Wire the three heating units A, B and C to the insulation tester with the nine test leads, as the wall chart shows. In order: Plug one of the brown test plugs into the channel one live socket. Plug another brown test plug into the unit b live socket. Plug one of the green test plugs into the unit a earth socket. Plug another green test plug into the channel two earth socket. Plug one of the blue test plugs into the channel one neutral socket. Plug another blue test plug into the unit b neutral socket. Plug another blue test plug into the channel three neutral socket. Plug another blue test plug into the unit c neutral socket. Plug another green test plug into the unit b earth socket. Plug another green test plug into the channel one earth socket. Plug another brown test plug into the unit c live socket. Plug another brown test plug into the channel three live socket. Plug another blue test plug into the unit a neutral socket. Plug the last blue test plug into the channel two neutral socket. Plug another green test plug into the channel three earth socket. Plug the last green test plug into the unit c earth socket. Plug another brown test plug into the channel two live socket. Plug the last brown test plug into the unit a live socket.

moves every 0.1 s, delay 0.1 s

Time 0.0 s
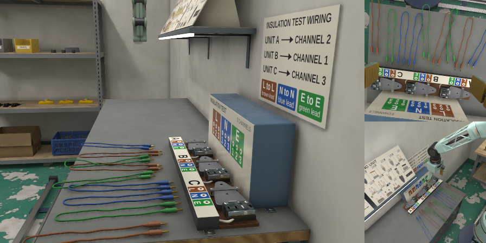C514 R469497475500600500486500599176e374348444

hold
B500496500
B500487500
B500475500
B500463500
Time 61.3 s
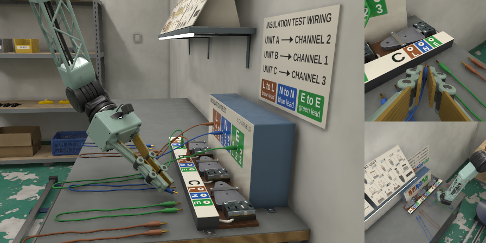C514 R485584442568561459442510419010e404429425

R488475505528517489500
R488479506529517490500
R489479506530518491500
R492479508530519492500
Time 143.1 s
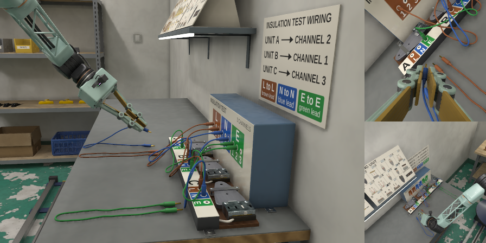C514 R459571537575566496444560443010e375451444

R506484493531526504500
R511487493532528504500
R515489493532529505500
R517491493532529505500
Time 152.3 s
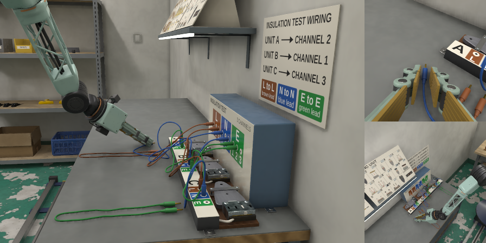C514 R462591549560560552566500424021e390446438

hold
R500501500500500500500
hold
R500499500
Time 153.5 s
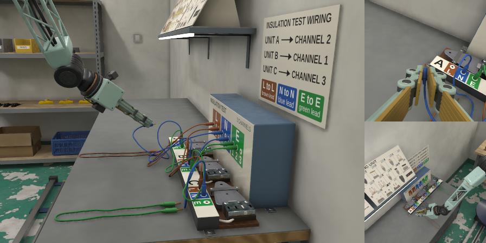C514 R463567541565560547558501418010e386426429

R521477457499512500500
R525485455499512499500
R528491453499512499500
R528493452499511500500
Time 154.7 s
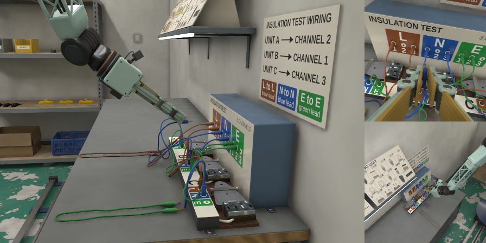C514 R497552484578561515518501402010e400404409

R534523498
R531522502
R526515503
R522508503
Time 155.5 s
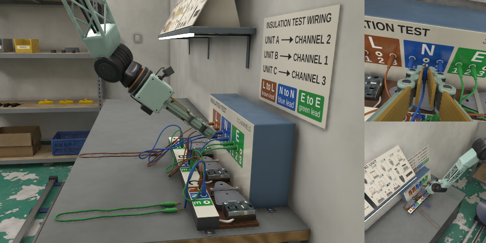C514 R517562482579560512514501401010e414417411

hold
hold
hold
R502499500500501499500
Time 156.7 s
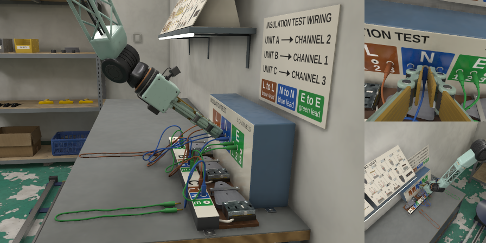C514 R522562483580560509511500401011e416420412

R516502503
hold
R510502502
R504501501
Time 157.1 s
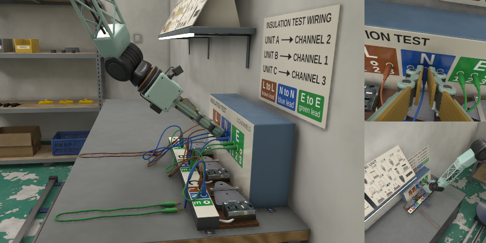C514 R524562483579561509512500401010e417420412

R499499500
R498499500
R499499499
hold
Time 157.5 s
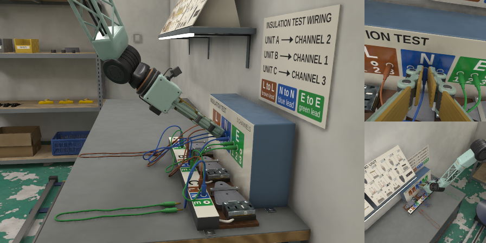C514 R524562483580559510512500401010e417420412

hold
R499499499500501500510
hold
hold
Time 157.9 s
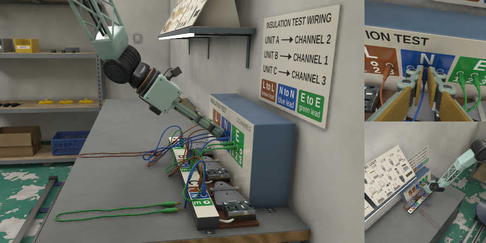C514 R524562483580559510511501401011e417420412

hold
R496496500
R490489499
R479480498
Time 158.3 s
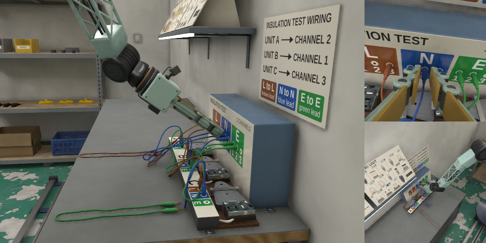C514 R522561483580559509511500401021e416419412

R469476496
R460475493
R453477490
R453485482
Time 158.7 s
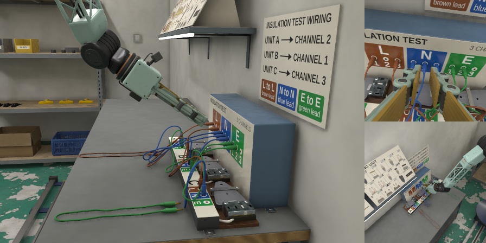C514 R507550481580559510512501401021e407409409

R457497472499500501500
R464510463
R470518457
R474523454498501501500
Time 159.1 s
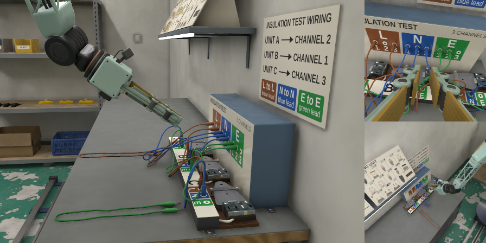C514 R489550468580559512514502401021e397398405

R476525453
R476525453498501501500
R476525454499500502500
R477526454
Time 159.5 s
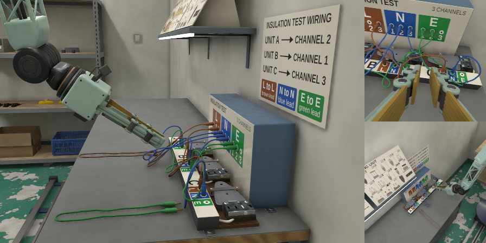C514 R479560448580559513515501401021e396397405

R481529455498501501500
R490535463498501501500
R503541474
R511539486
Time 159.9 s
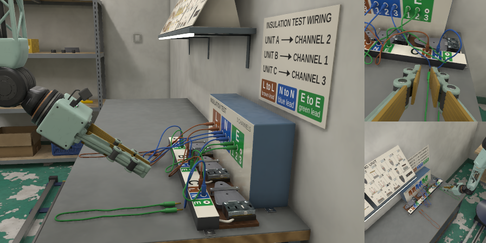C514 R472573431579560514516501401021e399403409

R512530496
R508517499
R504507500
hold
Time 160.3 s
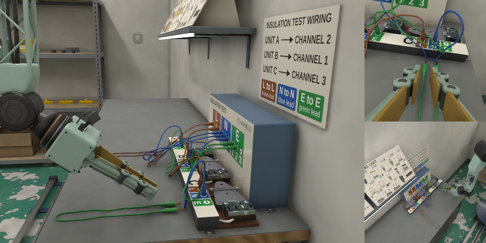C514 R477585429579560512515500401021e407415414

hold
hold
R509501502
R517504503
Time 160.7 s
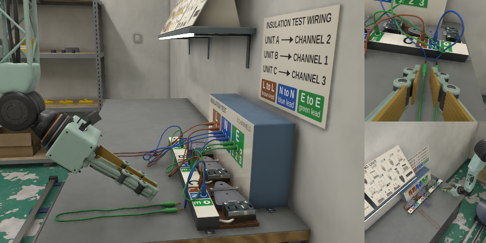C514 R477584429579560512515500401021e407415414

R520510503
R517514503500499500500
R511516502
R504513500
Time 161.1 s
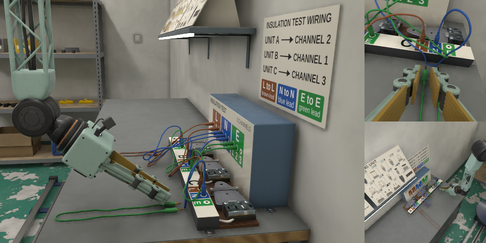C514 R485589431579561512515500401021e413419413

R500506500
hold
R500501500500500500490
R500501500500500500490
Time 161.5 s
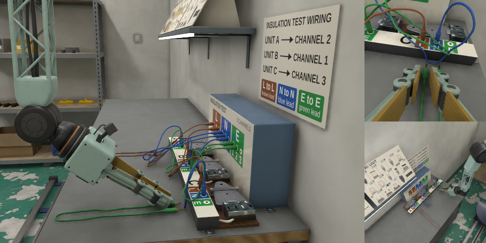C514 R485591431579560512515500401021e415423415

R500501500500500500490
R500501500500500500485
hold
hold
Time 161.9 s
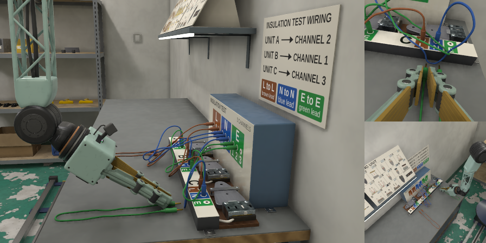C514 R485592431579560512515500401010e415423415

R500499500
R500491500
R499481500
R496469501
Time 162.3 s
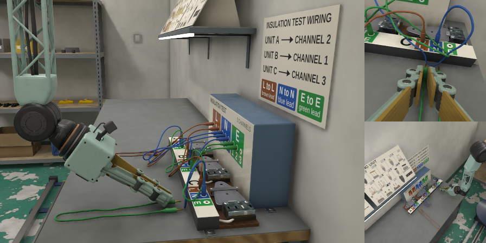C514 R485589431579560512515500401010e415422414

R494459502
R491453502
R492451504
R502452508
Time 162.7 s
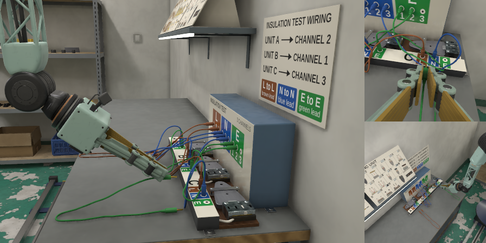C514 R482571432579560513516501401010e408406406

R516457512500501500500
R531468516
R539478519
R544489518500500499500
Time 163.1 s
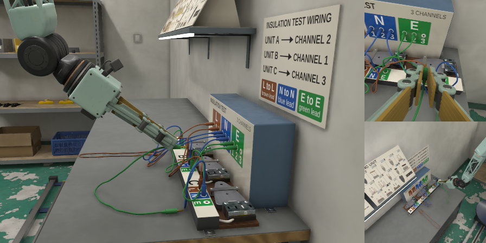C514 R491554437578561511514500401010e404391395

R543499515
R540509511
R535517507
R531520505
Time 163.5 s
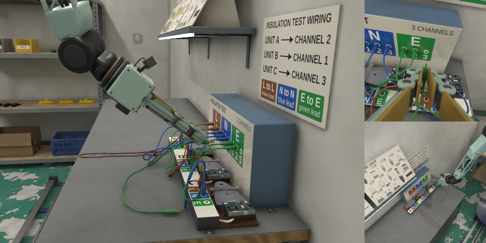C514 R509555443578561510513499401010e412395394

R529521504
R524515503
R519508501
R510502501
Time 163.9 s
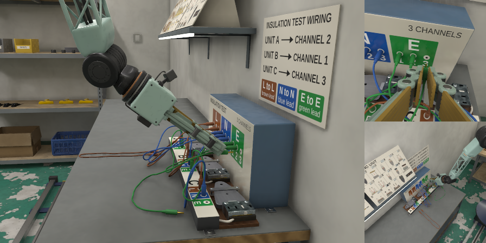C514 R521562445579561510514499401010e422404396

hold
hold
hold
hold
